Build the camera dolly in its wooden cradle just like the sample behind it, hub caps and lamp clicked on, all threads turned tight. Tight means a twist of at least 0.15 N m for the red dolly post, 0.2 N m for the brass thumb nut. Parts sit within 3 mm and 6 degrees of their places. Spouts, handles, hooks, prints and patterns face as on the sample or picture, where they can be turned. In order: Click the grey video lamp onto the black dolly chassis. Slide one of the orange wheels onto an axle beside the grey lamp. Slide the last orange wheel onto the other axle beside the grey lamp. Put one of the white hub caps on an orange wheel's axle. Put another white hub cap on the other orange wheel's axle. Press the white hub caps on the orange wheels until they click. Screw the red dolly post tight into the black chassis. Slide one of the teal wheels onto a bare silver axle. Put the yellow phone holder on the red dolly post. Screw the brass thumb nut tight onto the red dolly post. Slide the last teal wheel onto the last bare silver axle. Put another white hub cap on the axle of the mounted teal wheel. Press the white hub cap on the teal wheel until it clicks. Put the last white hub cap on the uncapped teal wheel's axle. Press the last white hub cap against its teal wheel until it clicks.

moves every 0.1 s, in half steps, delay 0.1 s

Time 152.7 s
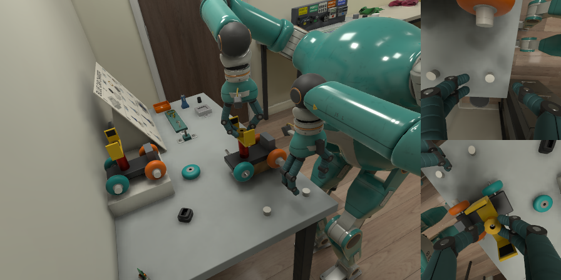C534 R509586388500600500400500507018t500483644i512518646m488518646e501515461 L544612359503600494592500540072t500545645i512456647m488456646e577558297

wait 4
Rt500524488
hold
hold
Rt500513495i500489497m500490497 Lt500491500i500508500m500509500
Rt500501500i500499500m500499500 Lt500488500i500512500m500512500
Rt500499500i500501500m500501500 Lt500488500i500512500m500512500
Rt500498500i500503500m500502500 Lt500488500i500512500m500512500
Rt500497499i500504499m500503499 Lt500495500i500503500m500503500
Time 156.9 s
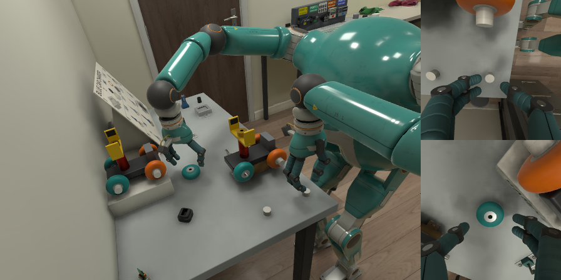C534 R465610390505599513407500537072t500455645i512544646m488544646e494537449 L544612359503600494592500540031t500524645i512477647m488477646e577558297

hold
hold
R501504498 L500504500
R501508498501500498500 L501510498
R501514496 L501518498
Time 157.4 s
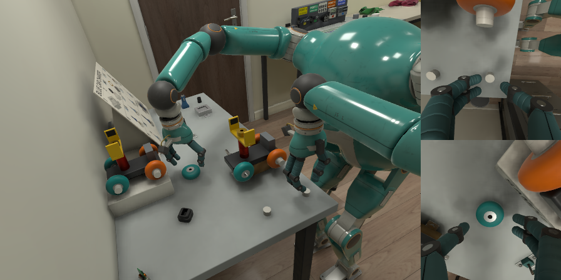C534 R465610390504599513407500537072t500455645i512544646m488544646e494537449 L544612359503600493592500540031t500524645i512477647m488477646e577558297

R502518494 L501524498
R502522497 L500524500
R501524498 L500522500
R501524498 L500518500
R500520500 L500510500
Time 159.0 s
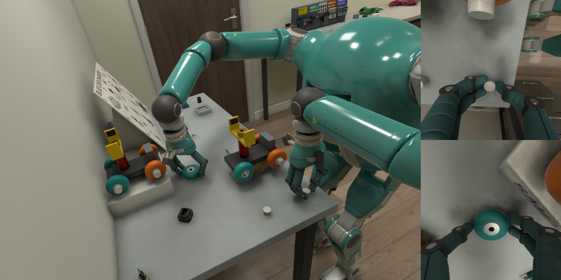C534 R466618389505599513407500537056t500463645i512537647m488537646e493543447 L544620359503600494592500540013t500516646i512486647m488486647e577562297

Rm500489499 Lt500488494i500510496m500509496
Rt500514497i500490498m500488498 Lt500489495
R500498500m500487498 L500498500t500490496m500508497
R500494500 L500494500
R502486501496498502500 L498486499503500502500
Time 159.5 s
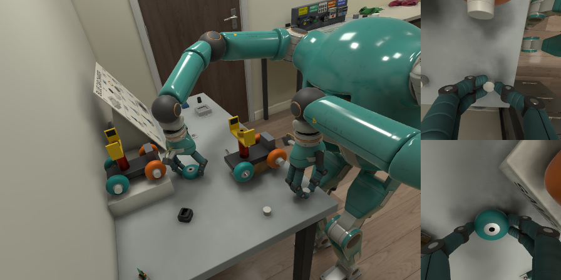C534 R466618389505599513407500537053t500465645i512534646m488535647e493542447 L544619359503600494592500540009t500513644i512487646m488487646e577562297

R502478504490496503500 L496480499508500503500
R505474506485492503500e494468544 L493476499515500507500
R508472509478488506500e492464557 L488478499523500510500
R510474513474486508500e492464575 L484482495527500511500
R512478517471486508500e492474585 L479484494530500513500
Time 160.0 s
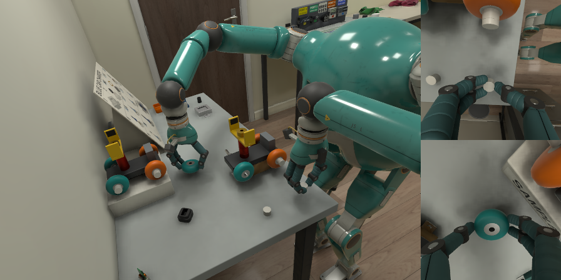C534 R467612391500600499404501530053t500465645i512534646m488535647e492536457 L542614359497600507592500540009t500513644i512487646m488487646e584560293

R514484518468484508500e493488591 L478488493533500513500
R515482519467484507500e496494590 L476490494533500513500
R516486522468484506500e501498590 L476492494532500514500
R516488522466484504500e504506586 L475494493533500516500
R517494523468482503500e505518585 L474498495533500513500
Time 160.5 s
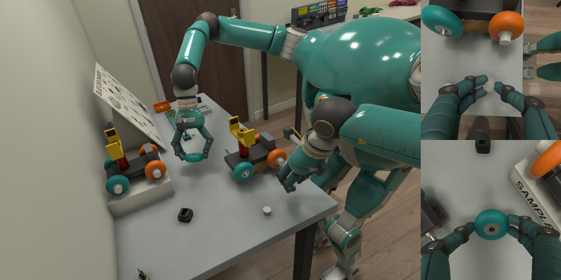C534 R471607395495595469401500515053t500465645i512534646m488535647e491532481 L535611358484592537592500540009t500513644i512487646m488487646e601559289

R516490522468482503500e509520580 L472496494532500514500
R517496523467484500500e512528580 L474500495532500514500
R517496523466484499500e515528575 L475502496532500514500
R517500523466484499500e516534571 L474502498532500514500
R518500522466484499500 L471500498533500516500
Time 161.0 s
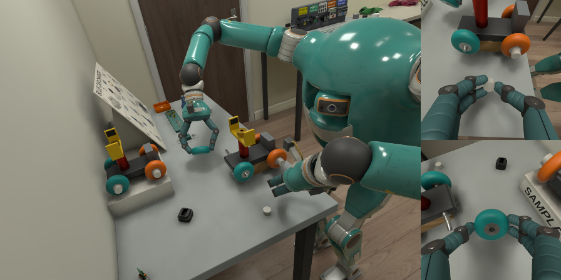C534 R476605401501580440400501499053t500465645i512534646m488535647e494538504 L528610357473573563592500540009t500513644i512487646m488487646e610563288

R518502522467482497500 L473502499535500514500
R518504522468482496500 L474504500533500513500
R518504519468484496500 L473504502532500514500
R518506519466484494500 L472504504532500514500
R521508519466482494500 L472502506532500514500
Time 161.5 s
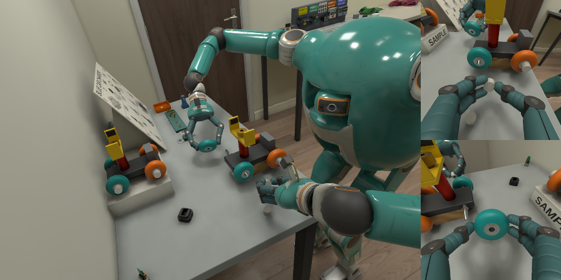C534 R481605406514558420401501483053t500465645i512534646m488535647e499550519 L520610357464546582592500540009t500513644i512487646m488487646e612576289

R521508516468482493500e517576531 L474502510532500514500
R523510513466484492500e516586522 L477504510530500513500
R523512510467484490500e516590515 L480504510527500511500e492574527
R522512507469484491500e516590505 L485500509523500510500e494564528
R520512503472486491500e517584498 L489500507515500507500e494542521
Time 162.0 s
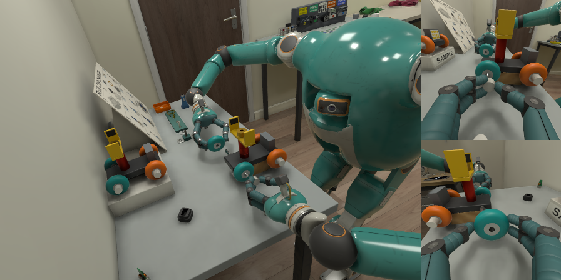C534 R487607410531529410405501467053t500465645i512534646m488535647e503571527 L513609360461517590592500540009t500513644i512487646m488487646e610595294

R516510499479490491500e514566495 L494500505508500503500
R508508499486492495500e509546492
R506504499492496497500e506528495 L500500500
hold
hold
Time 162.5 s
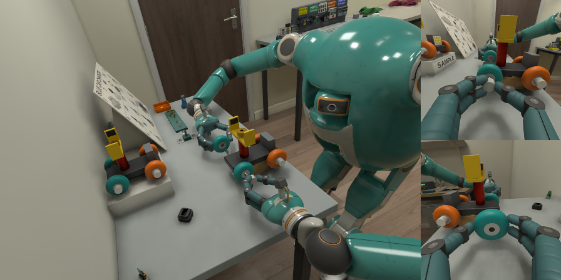C534 R490608410539514409408501461053t500465645i512534646m488535647e507587526 L512609360460511591592500540009t500513644i512487646m488487646e609601297

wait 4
R500502500
hold
hold
hold
R502500497 L499502502
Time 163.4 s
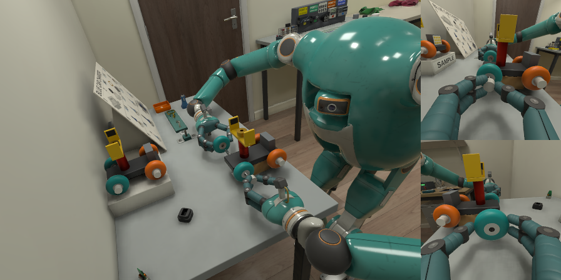C534 R490609410539514409408500460053t500465645i512534646m488535647e507587526 L512609360460511591592500540009t500513644i512487646m488487646e609601297

R504502495502500501500e501510498 L498504503
R505504491502502501500e504514498 L497506508
R507504488502504501500e504512498 L496506512
R508502486502504501500e504510498 L495504514500498500500
R508504486e502514497 L493506512
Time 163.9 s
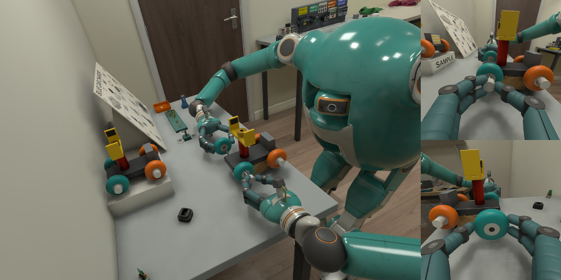C534 R492609408537515409407500462053t500465645i512534646m488535647e507589525 L511611362460511591592500540009t500513644i512487646m488487646e608602298

R507502485e501514493 L493502512
R505502486e501514493 L493500512
R507498485e501512493 L496500512
R508500483e499514492 L497502510
R507498481e499514489 L498500506
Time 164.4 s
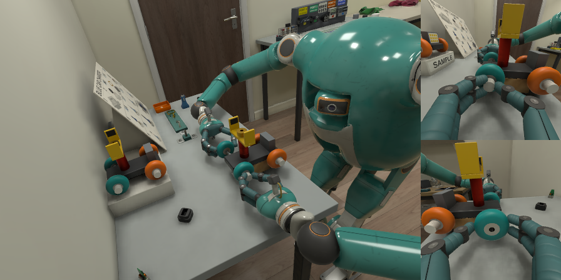C534 R493610404537515408407500463053t500465645i512534646m488535647e507593523 L509611366459511591591500541009t500513644i512487646m488487646e607603298

R509500479e498516486 L498500503
R507500481e499514489
R508500483e500514490
R504498488e502512491
R503498492e504510495
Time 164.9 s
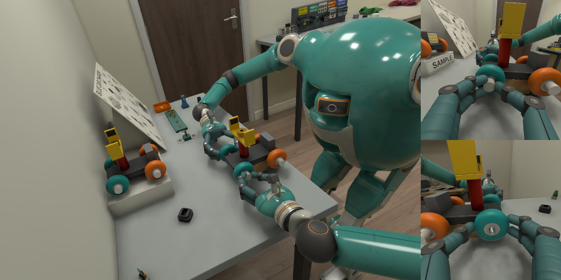C534 R496610399537515408407500463053t500465645i512534646m488535647e507597520 L509611366459511591591500541009t500513644i512487646m488487645e606603298

Re501506498
hold
hold
hold
Lt500495498i500505498m500504499
Lt500499500i500501500m500501500
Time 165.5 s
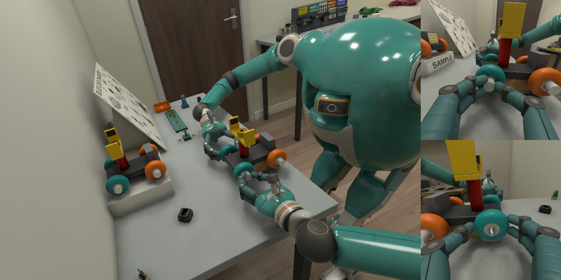C534 R496610399537516408407500463053t500465645i512534646m488535646e507599519 L509611366459511591591500541009t500513644i512487646m488487645e606603298

Lt500502500i500498500m500499500
Lt500503500i500497500m500497500
Lt500503500i500496500m500496500
Lt500507500i500492500m500492500
Lt500507500
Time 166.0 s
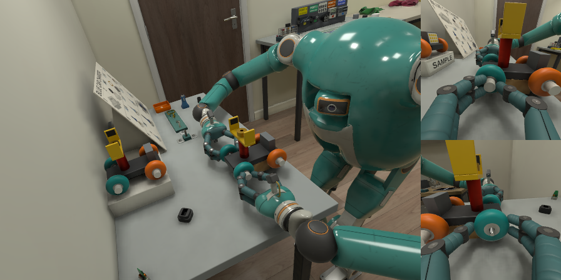C534 R496610399537516408407500463053t500465645i512534646m488535646e507599519 L509611366459511591591500541015t500517645i512484646m488484646e606603298

hold
Lt500503501i500497501m500497501
hold
L504500495
L507498488494500498500
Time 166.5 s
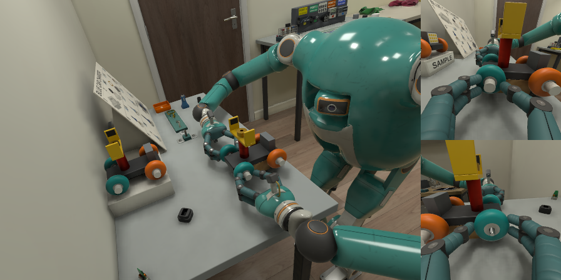C534 R496610399537516408407500463053t500465645i512534646m488535646e507599519 L509611366459511591591500541030t500524646i512477647m488477647e606603299

L503498480488500496500
L494500475486500495500
L484500475488500493500
L475500480486500495500
L473500492490500497500
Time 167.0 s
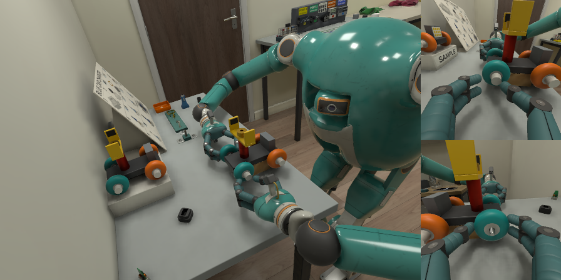C534 R496610398537516408407500463053t500465645i512534646m488535646e507599519 L507611360460522589591500541030t500524646i512477647m488477647e605597296

L481500505
L489502514498500499500
L491502521
L488502526
L486504527t500501501
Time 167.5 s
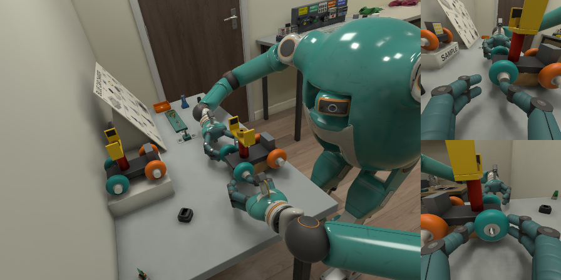C534 R496610398537516408407500463052t500465645i512534646m488536646e507598519 L504611361461526588592500540030t500523645i512477647m488477647e600596296

L488504529
R502500497 Lt500501502
hold
hold
Rt500507499i500495500m500493499 L495504509t500502503
Rt500501500i500499500m500499500 L503502492e515490494
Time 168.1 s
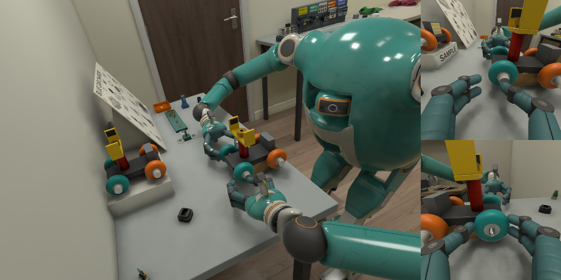C534 R496610398537516408407500463052t500465645i512534646m488535646e507598519 L504611361462526589592500539030t500523644i512477647m488477647e599596296

R500500503t500499500i500501500m500502500 L511496483492496497500e519474485
R497498508t500497500i500503500m500503500 L520484475486496495500e520460480
R489494517503500500500t500497500i500504500m500504500 L527472468481498493500t500499499e524440476
R482484524506500502500t500492500i500508500m500508500 L532462469473498489500
R469470524512500504500m500506500 L535462471468500486500
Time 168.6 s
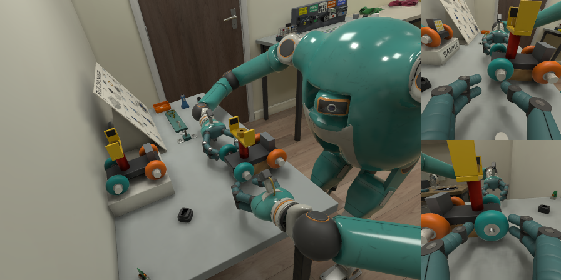C534 R495609400537516408407500463058t500462645i512537646m488539647e507597520 L508608356462535585591500541032t500525647i512477647m488477647e603587292

R458450518517500508500 L539460472468500486500
R452430506523500510500m500501500 L542460472468500486500
R452416496529500512500 L544462473467500484500
R457410480531500512500 L544462473467500484500
R466410466531500512500 L544464476467500484500
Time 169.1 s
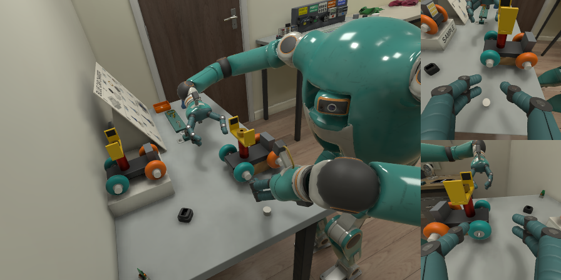C534 R484594404535535413407500463071t500455645i512544646m488544647e500579519 L519598348468565570591500541031t500524646i512477647m488477647e609565288

R478414450530500513500 L546466477467500484500
R489418439530500513500 L547466475467500484500
R503428427530498513500e466422400 L548470477468500486500
R515442418530498513500e475424392 L550472478468502486500
R527458412530500513500e486432388 L551474476467502484500
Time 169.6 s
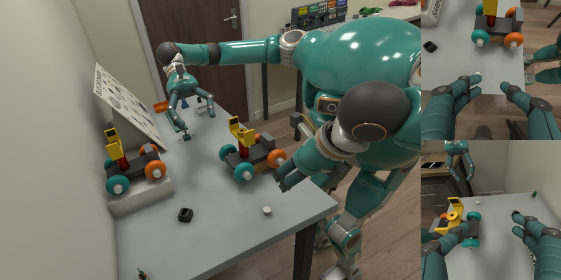C534 R479572390530563428408500462071t500455645i512544646m488544647e489558498 L532590341479587545591500542031t500524646i512477647m488477647e613552288

R535474409530500513500e496438381 L551478476467500484500
R544492410530500513500e507448384 L552484479467500484500
R552510414529500515500e515458385 L552490479468500486500
R556528422529500515500e523466392 L546496480470500487500
R557544430529500512500e530474396 L539502482474500488500
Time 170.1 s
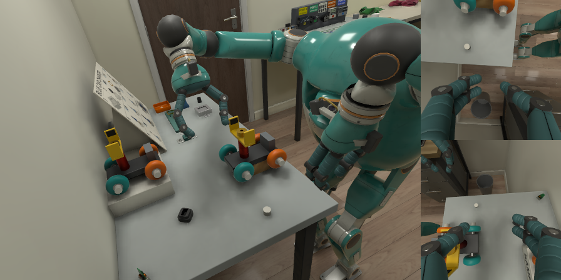C534 R489568366521584450408500461071t500455645i512544646m488544647e488543465 L547585334492599515591501541031t500524646i512477647m488477647e614545289

R556558440529500512500 L527506488482500491500
R556566450529498515500 L516506492489500494500
R553578460530498513500
R550582468529500512500 L503500500
R548586477529500512500
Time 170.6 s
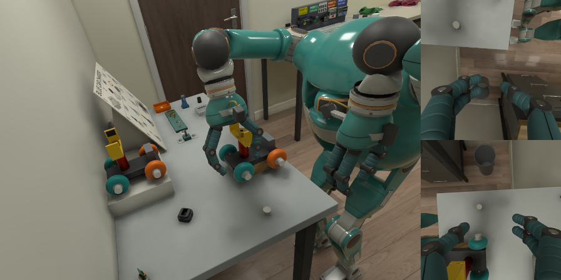C534 R505585351510597477408500460071t500455645i512544646m488544647e498540438 L554586330500600500591500541031t500524646i512477647m488477647e614544290

R545586484527498514500
R540580488526498512500e545522439
R532570492523500510500
R522550494515500507500
R514532498509500505500
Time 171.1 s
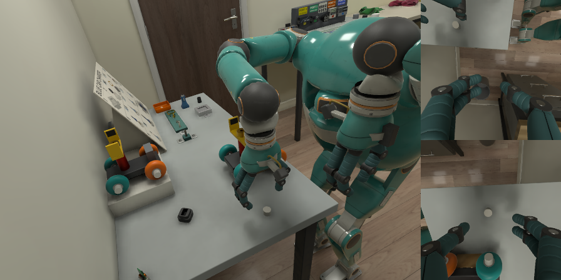C534 R516608347499600502408500460071t500455645i512544646m488544647e510547420 L554586330500600500591500541031t500524646i512477647m488477647e614544290

hold
R502504501502500501500
R500500500
hold
Rt500505500i500496500m500496500
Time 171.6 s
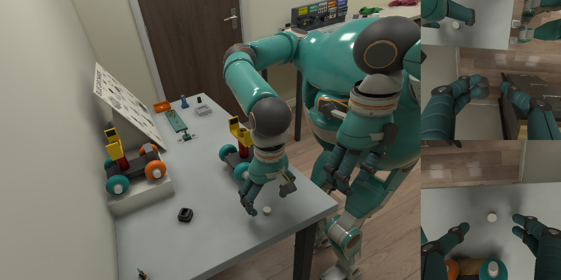C534 R518612347497600507408500460071t500455645i512544646m488544647e513549417 L554586330500600500591500541031t500524646i512477647m488477647e615544290

R501504498t500513500i500488500m500488500
R501508498i500488500m500488500
R501514498t500512500i500488500m500488500
R501516498t500510500i500488500m500488500
R501520498t500507499i500494499m500494499
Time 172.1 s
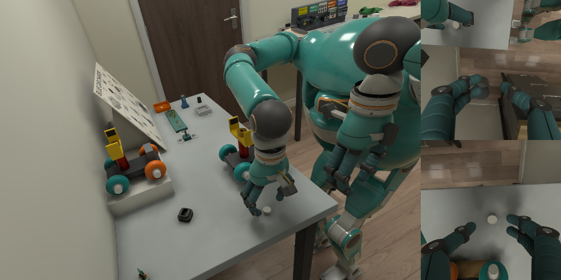C534 R518614346497600507408500460048t500468645i512532646m488533647e513550417 L554586330500600500591500541031t500524646i512477647m488477647e615544290

R501520498498500499500t500502500i500498500m500498500
R501516498t500504499i500497499m500496499
R500512500t500515495i500488497m500487497
R500510500t500502500i500498500m500498500
R500506500t500511497i500491498m500491498
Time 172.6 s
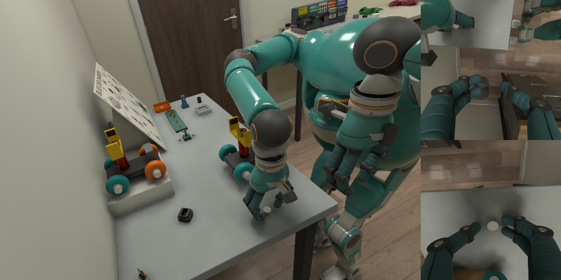C534 R518618346498600506408500460028t500478644i512523645m488523646e513553417 L554586330500600500591500541031t500524646i512477647m488477647e615544290

Rt500493503i500504502m500504502
R500502500
hold
hold
hold
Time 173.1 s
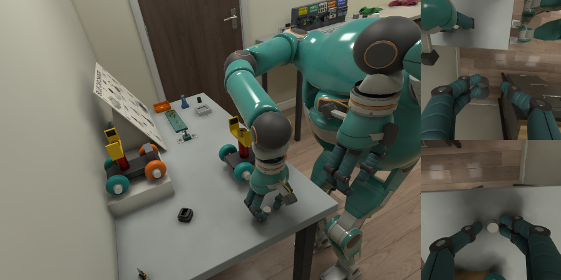C534 R518619346498600506408500460028t500477645i512522646m488522647e513553417 L554586330500600500591500541031t500524646i512477647m488477647e615544290

R499500502502500501500m500501500
Ri500502501
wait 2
Rt500508500i500492500m500491500
Rt500511500i500488500m500488500
Rt500512500i500488500m500488500
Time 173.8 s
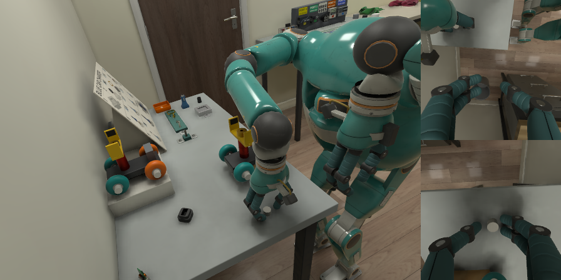C534 R518619346497600507408500460028t500477645i512523647m488522647e513553416 L554586330500600500591500541031t500524646i512477647m488477647e615544290

Rt500503499i500497499m500497499
Rt500507497i500495498m500494497
Rt500511495i500492497m500491496
R500498500t500512495i500491497m500490496
R500492500
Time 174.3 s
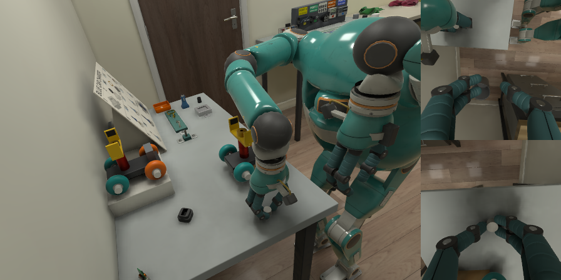C534 R518619346497600507408500460010t500486645i512513646m488514646e513553416 L554586330500600500591500541031t500524646i512477647m488477647e615544290

R497480500496500499500t500507498i500495499m500493498
R492464504492500497500
R485448509485500493500i500495498e467468540
R480432513477500490500t500507497e455460559
R473422519474500488500t500508496
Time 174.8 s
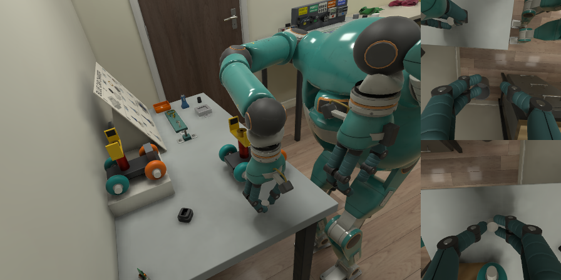C534 R516612347499600500408499460009t500486645i512513647m488513646e509549421 L554586330500600500591500541031t500524646i512477647m488477647e615544290

R468420526471500485500t500509496i500494498m500492497
R464424530468500486500t500510495i500493497m500491496
R461426538468500486500t500511496i500492497m500490496
R459432547468500486500t500509497i500493498m500492497
R458440554467500484500t500510496i500493497m500491497
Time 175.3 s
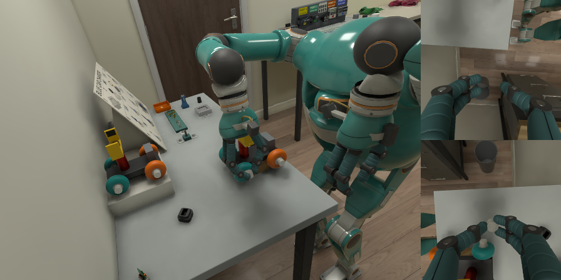C534 R508590354512595472408499460009t500487644i512512646m488513646e494543444 L554586330500600500591500541031t500524646i512477647m488477647e615544290

R457450563467500484500i500492497e469516612
R456458570468498486500t500511495m500490496e478522614
R458470574468498486500e486532616
R459484579469500484500
R461496583469500484500
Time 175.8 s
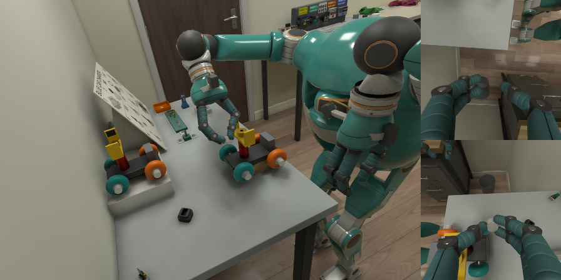C534 R496576371524579444409499460009t500487645i512512646m488513646e487549476 L554586330500600501591500541031t500524646i512477647m488477647e615544290

R465512584468500486500
R469524582468500486500
R476538580468500486500
R485552575467498484500
R494564566467498484500e544568580
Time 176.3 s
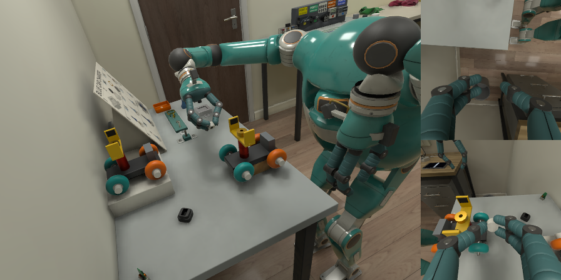C534 R487580394533555423408500460009t500487645i512512646m488513646e492564507 L554586330500600501591500541031t500524646i512477647m488477647e615544290

R501576554468500486500
R511584541468500486500t500509497i500494498m500492497
R517582531470500487500t500507497i500495498m500493497
R520574520473500489500e549604512
R520560510479498491500m500493498e543592500
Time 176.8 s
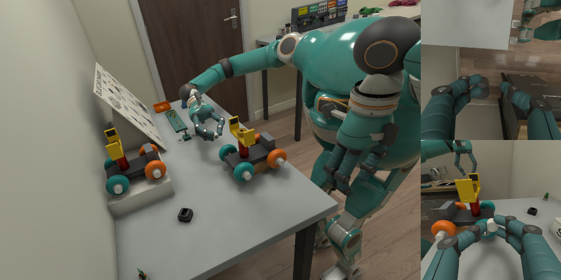C534 R488599407539524411408500460009t500486645i512512646m488513646e504586523 L554586330500600500591500541031t500524646i512477647m488477647e615544290

R515542504486500495500e529562495
R509522502492500497500e518534496
R504510501
hold
hold
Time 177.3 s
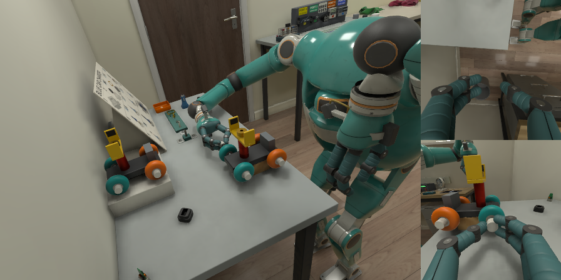C534 R491608409540511409408499460009t500486645i512512646m488513647e512602523 L554586330500600500591500541031t500524646i512477647m488477647e615544290

R501502498500502500500
R504504495500504500500
R505506494502506501500
R507506491502506501500
R507504488500506500500
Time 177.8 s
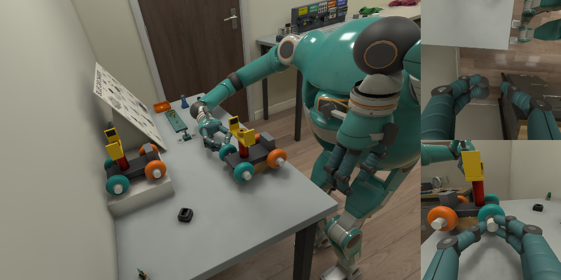C534 R492609408536512408407499463009t500486645i512512646m488513647e513602523 L554586330500600500591500541031t500524646i512477647m488477647e615544290

R507504485500504500500
R507502485
R506500489
R503500492
R502500494
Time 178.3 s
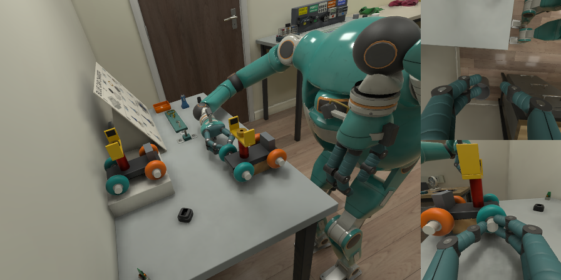C534 R494610404534512407406499465009t500486645i512512646m488513647e513603523 L554586330500600500591500541031t500524646i512477647m488477647e615544290

hold
Rm500492497
Ri500496498
hold
Rt500505498i500497499m500494498
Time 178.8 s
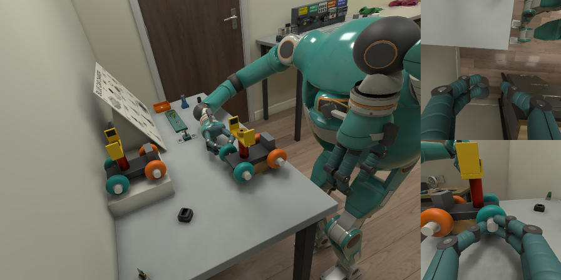C534 R494610404534512407406499465009t500486645i512512646m488514647e512603522 L554586330500600500591500541031t500524646i512477647m488477647e615544290

Rt500502499i500499500m500498499
Rt500499500i500501500m500501500
Rt500498500i500502500m500502500
Rt500497500i500503500m500503500
Rt500496500i500505500m500504500
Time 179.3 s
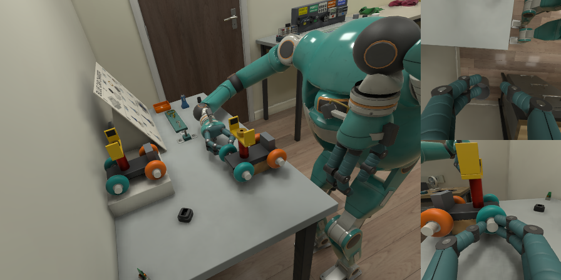C534 R494610404534512407406499465013t500484645i512514646m488516647e512603522 L554586330500600500591500541031t500524646i512477647m488477647e615544290

Rt500492500i500508500m500509499
Rm500507499
Rm500504500
hold
Ri500502500
R497500508504500501500
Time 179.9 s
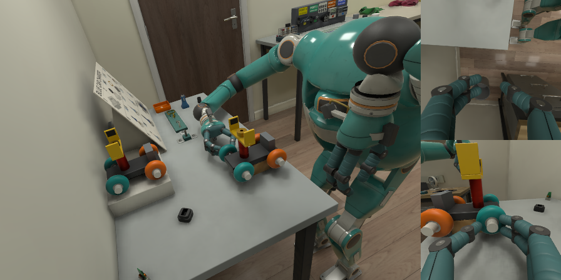C534 R494610404534512407406499465029t500476645i512522646m488523647e512603522 L554586330500600500591500541031t500524646i512477647m488477647e615544290

R492498517510502503500
R484498518512500504500
R476500512514500505500
R469500501514500505500
R469500491512500504500
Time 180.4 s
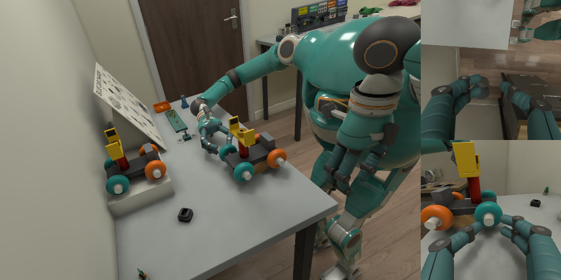C534 R490610407533521408406499466030t500476645i512523646m488523647e510597524 L554586330500600500591500541031t500524646i512477647m488477647e615544290

R482502484509500502500
R497504480
R505502481
R507500481t500499501
R509502479
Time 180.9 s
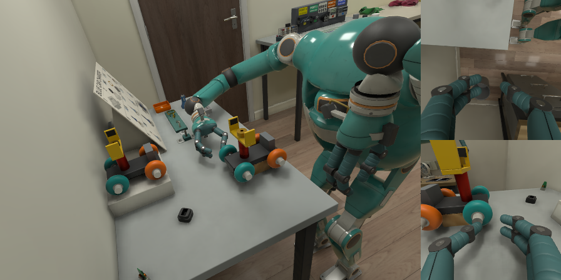C534 R486611404533527410406500466029t500477644i512523646m488523647e506595520 L554586331500600500591500541031t500524646i512477647m488477647e615544290

R510502477t500497502e492498491
hold
Rt500496503
hold
Rt500495504
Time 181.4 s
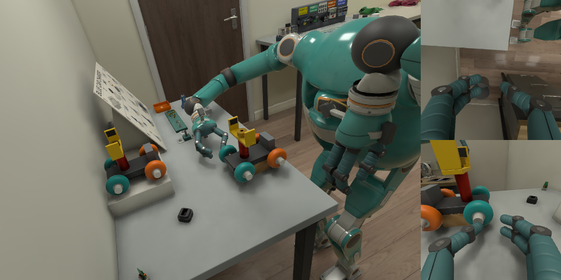C534 R487611403534527410406500465028t500478644i512523646m488523647e505594520 L554586331500600500591500541031t500524646i512477647m488477647e614544290

R507502481
R502502494t500494504
R497502510t500494503
R498496529t500494502
R499488550t500498500
